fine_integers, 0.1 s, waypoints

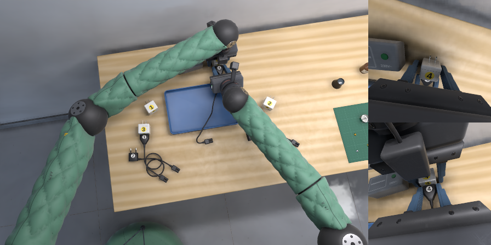R 989 70 19, 62 48 -61, 61 -79 0, 33. L 1015 91 16, 0 0 -100, 59 -81 0, 54. Camera 544 4 1042, 19 9 -98, 44 -90 0
98940,6993,1926,-24526,-8376,-11997,3321,101535,9067,1597,29835,9773,26,5436

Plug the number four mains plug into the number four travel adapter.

98983,6992,1728,-24596,-8314,-11956,4521,101515,9143,1575,29843,9724,16,5436
